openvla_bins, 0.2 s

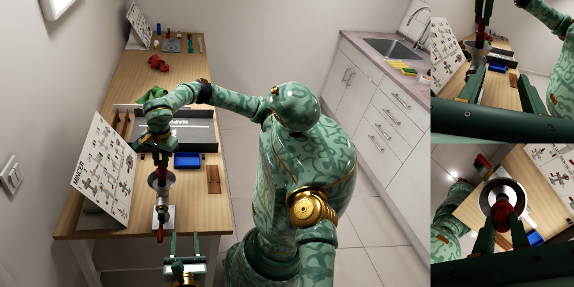R -183 67 969, -8 75 65, -90 -33 27, 22. L -88 269 834, -8 -65 75, 99 1 12, 50. Base. Camera 1811, 8 -76 -65

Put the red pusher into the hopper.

128 133 132 128 128 128 0 128 128 128 128 128 128 116 128 128 128
